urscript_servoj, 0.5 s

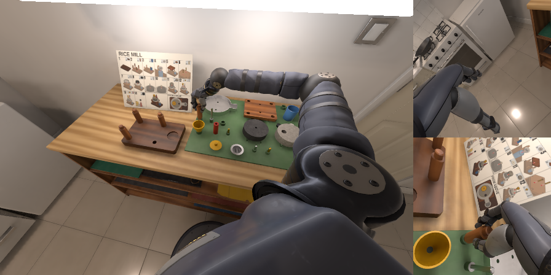R joints 81 64 -89 98 69 -50 28, 593 -317 93, 0 0 -100, 97 24 0, 19, tips 15 29 124, 25 61 125, 5 64 125, -10 41 57, -21 40 52. L joints 63 130 -66 136 77 -52 49, 300 499 200, 0 0 -100, -88 -48 0, 96, tips 15 12 123, 21 -106 124, 4 -106 125, -13 -107 122, -28 -104 102. Torso joints 708. Base. Head -34 52. Camera 113 -42 553, 52 -35 -78, -56 -83 0
servoj([1.4144, 1.1210, -1.5511, 1.7178, 1.1989, -0.8688, 0.4805]) # right
rq_move(206) # right
set_thumb([0.015, 0.029, 0.124]) # right
set_index([0.025, 0.061, 0.125]) # right
set_middle([0.005, 0.064, 0.125]) # right
set_ring([-0.010, 0.041, 0.057]) # right
set_little([-0.021, 0.040, 0.052]) # right
servoj([1.0966, 2.2753, -1.1475, 2.3791, 1.3406, -0.9086, 0.8539]) # left
rq_move(0) # left
set_thumb([0.015, 0.012, 0.123]) # left
set_index([0.021, -0.106, 0.124]) # left
set_middle([0.004, -0.106, 0.125]) # left
set_ring([-0.013, -0.107, 0.122]) # left
set_little([-0.028, -0.104, 0.102]) # left
set_torso([0.708])
set_base([0.000, 0.000, 0.0000])
set_head([-0.5890, 0.8998])

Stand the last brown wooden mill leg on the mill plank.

servoj([1.5126, 1.0017, -1.5495, 1.8282, 1.1322, -1.0319, 0.7023]) # right
rq_move(245) # right
set_thumb([0.018, 0.056, 0.114]) # right
set_index([0.022, 0.047, 0.121]) # right
set_middle([0.005, 0.049, 0.119]) # right
set_ring([-0.010, 0.042, 0.056]) # right
set_little([-0.022, 0.042, 0.051]) # right
servoj([1.0961, 2.2741, -1.1499, 2.3795, 1.3369, -0.9073, 0.8563]) # left
set_base([0.000, 0.000, 0.0004])
